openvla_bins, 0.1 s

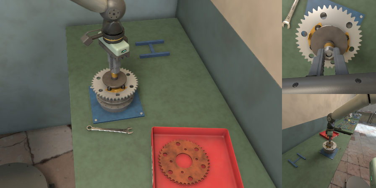R -90 -89 914, -4 68 73, -60 -60 53, 17. Camera 777, 4 -69 -73

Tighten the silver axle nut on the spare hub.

128 128 128 128 128 128 0
